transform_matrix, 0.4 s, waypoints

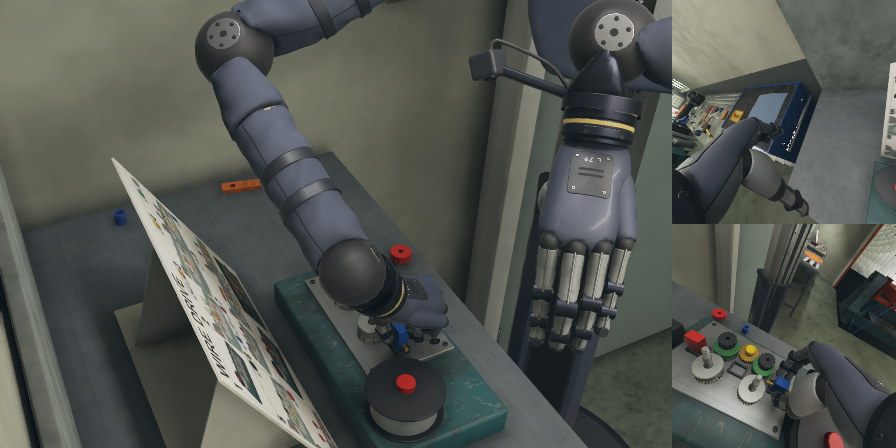R 324 -236 964, -15 -15 -98, -66 75 -1, 21, tips 15 29 124, 24 65 125, 6 65 125, -10 40 65, -22 39 59. L 503 -78 1239, 0 0 -100, -100 0 0, 96, tips 15 12 123, 21 -106 124, 4 -106 125, -13 -107 122, -28 -104 102. Camera 1074 -126 1739, -76 -20 -62, -26 97 0
right matrix: -0.739 -0.657 -0.150 0.324 -0.640 0.754 -0.146 -0.236 0.209 -0.012 -0.978 0.964; gripper: 0.021; thumb: 0.015 0.029 0.124; index: 0.024 0.065 0.125; middle: 0.006 0.065 0.125; ring: -0.010 0.040 0.065; little: -0.022 0.039 0.059
left matrix: 0.000 -1.000 0.000 0.503 -1.000 0.000 0.000 -0.078 0.000 0.000 -1.000 1.239; gripper: 0.096; thumb: 0.015 0.012 0.123; index: 0.021 -0.106 0.124; middle: 0.004 -0.106 0.125; ring: -0.013 -0.107 0.122; little: -0.028 -0.104 0.102

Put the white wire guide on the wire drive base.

right matrix: -0.739 -0.656 -0.150 0.324 -0.640 0.754 -0.146 -0.236 0.209 -0.012 -0.978 0.983; index: 0.024 0.064 0.125; little: -0.021 0.039 0.059
